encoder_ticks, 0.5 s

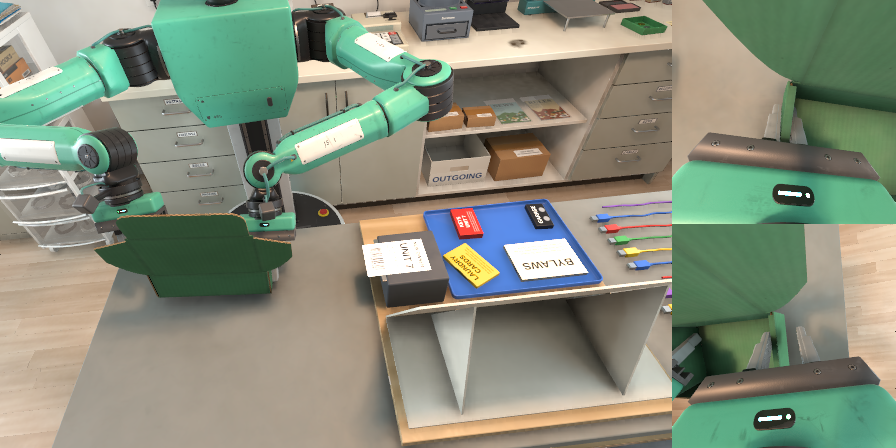R joints 89 47 -86 112 -111 81 -110, 623 -199 100, 43 4 -90, -5 -100 -7, 37. L joints 91 24 -100 102 56 -69 80, 658 19 34, 54 -11 -83, -13 -99 4, 10. Torso joints 508. Base. Camera 1164 91 659, -70 9 -71, 18 98 -5
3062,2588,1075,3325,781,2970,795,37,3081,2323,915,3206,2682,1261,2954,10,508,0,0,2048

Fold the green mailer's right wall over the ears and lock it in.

3057,2590,1108,3333,843,2988,855,38,3081,2355,921,3236,2681,1280,2933,0,509,0,0,2048
